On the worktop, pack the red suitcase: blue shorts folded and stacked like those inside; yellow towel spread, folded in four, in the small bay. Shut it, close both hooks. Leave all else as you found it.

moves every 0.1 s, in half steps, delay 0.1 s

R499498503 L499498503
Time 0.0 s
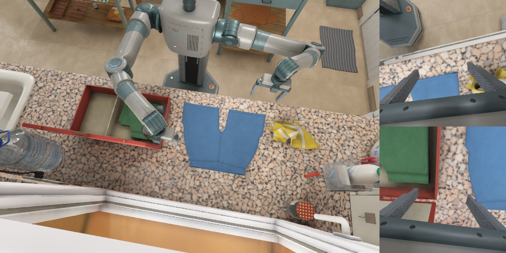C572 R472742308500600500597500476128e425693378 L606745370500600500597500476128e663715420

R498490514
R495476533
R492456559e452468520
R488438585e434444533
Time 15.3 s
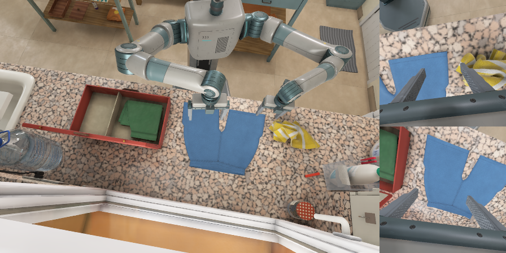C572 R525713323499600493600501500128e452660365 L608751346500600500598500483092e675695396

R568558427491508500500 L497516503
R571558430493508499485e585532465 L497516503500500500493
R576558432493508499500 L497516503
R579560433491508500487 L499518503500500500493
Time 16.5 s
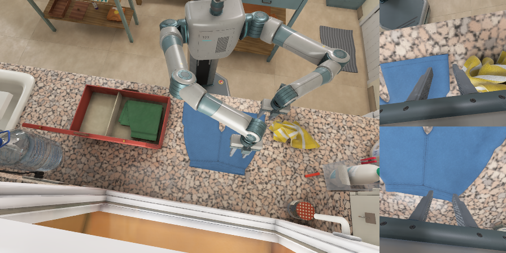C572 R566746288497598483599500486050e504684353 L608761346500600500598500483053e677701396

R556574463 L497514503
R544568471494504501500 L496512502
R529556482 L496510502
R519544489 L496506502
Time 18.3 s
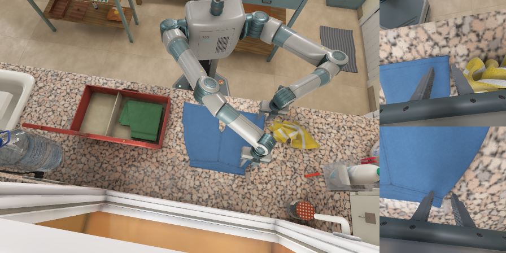C572 R578764280496598479598500482046e522699356 L608765346500600500599500483045e677703396

R494518505 L497518503
R496520506 L497518503
R498518505 L497520503
R498518505 L497518503
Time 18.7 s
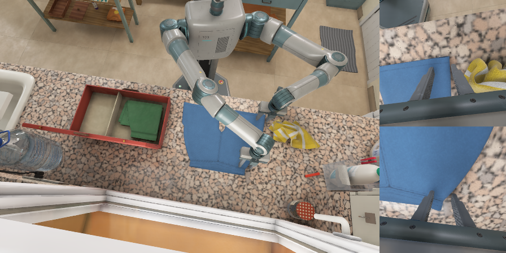C572 R578767280496598479598500482046e521700356 L608768346500600500598500483045e677704396

L497512503
R495506504
hold
hold
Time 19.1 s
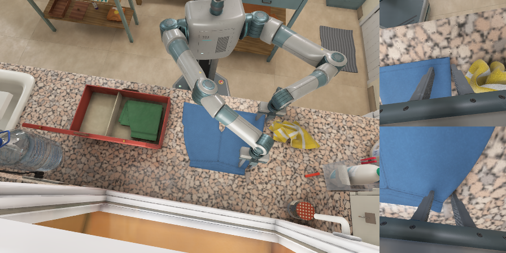C572 R578769280496598479598500482045e520701355 L608769347499600500599501483045e677705396

R497504503502500499490 L498504501499500498492
R497502503502500499490 L498502501499500498490
R497502503499500498495 L500502500499500498493
R499502503499500498500
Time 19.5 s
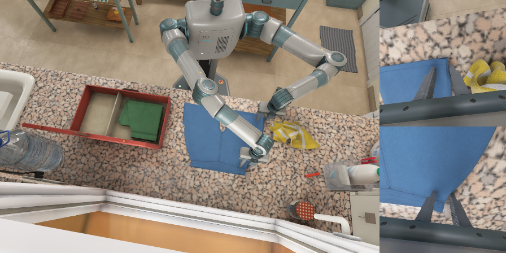C572 R578769280496598480598501482032e521701356 L608769347499600500599501483030e677705396

hold
hold
R499502503500500500492 L501502502502500499494
hold
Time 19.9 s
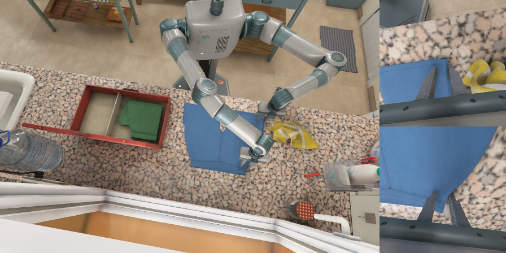C572 R578769280496598479598500482024e520701355 L608769347499600500598501483025e677705396

R497502503500498500503
L499502503499500498500
hold
R497502503
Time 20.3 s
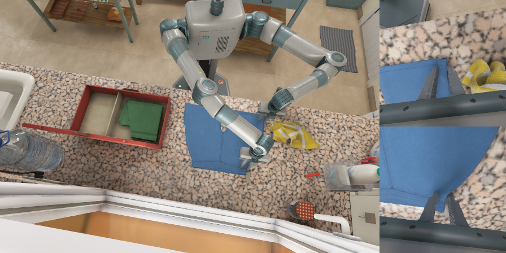C572 R578769280496598479599501483027e521701355 L608769347499600500598501483024e677705396

hold
R497502503499500498490 L501502502499500498493
R497502503499500498490
hold
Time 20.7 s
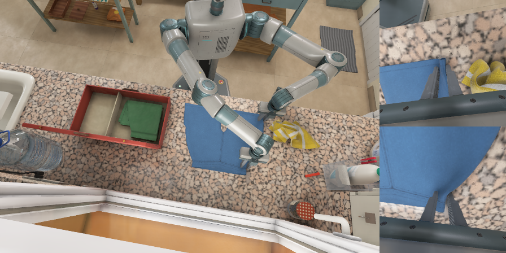C572 R578769280496598479599500483017e520701355 L608769347500600499598500483018e677705396

R497502503502500499503
R497502503502500499495 L498502501502500499493
hold
hold
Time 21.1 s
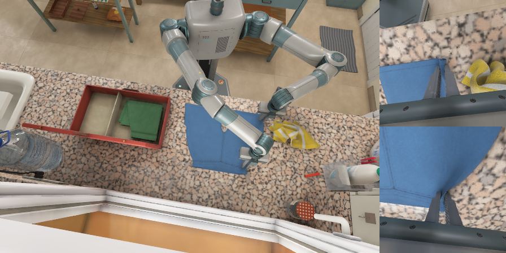C572 R578769281496598480599500483012e520701355 L608769347500600500598500483011e677705396

hold
R497502503500500500494 L501502502500500500496
R497502503500500500494
hold
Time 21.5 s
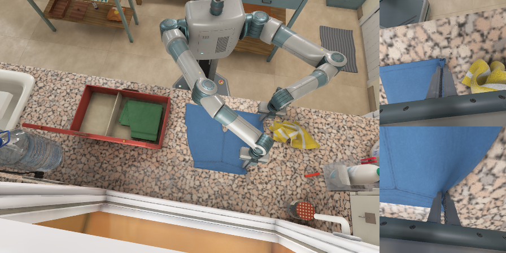C572 R578768281496598480599500483008e520701355 L608769347499600500598501483005e677705396

hold
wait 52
R497490503499500498500 L499482503499500498500e494486496
R495476503498500496500 L497460503498500496500e491472495
R491456504499500494500 L488432503499500494495e484458490
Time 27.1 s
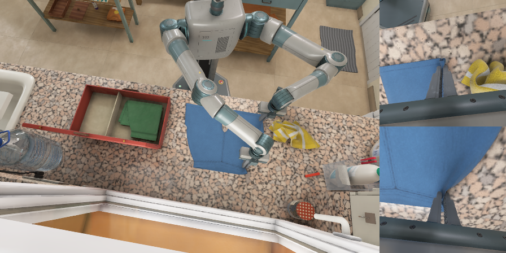C572 R578768281497598479599500483006e520701355 L608768347500600500598500483004e677705396

R483442506499500494500 L477412506499500494500e475450483
R475434507498500492500 L464402508499500494500e465444477
R468434508498500492500 L454402510499500494500
R462436509498500492490 L441408512499500494500
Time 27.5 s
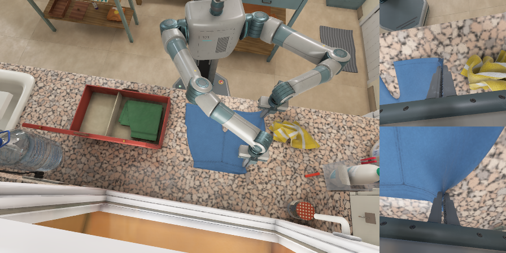C572 R576759281500598479598496483006e514694354 L604754347503600499598497483003e674696394

R456440509498500492500 L431414512499500494500
R448446511498500492500 L421420514499498494500
R443450511498500492500e423462496 L410426515499500494500
R438456513500500491500 L400434517499500494500e414438461
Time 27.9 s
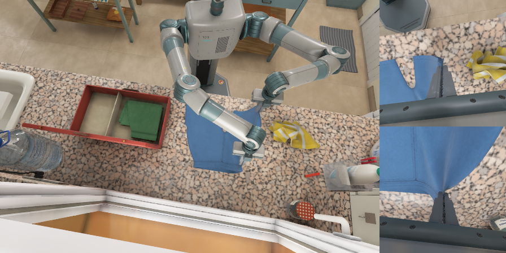C572 R567748282506597477598490483003e496684352 L590737349507600499598493483003e661684387

R433460513500500491500 L394444518499500494500e407420470
R430468515500500491500 L388454521499500494500e399422472
R427474514 L382464521499500494500e394436470
R425482515499500494500 L379474520
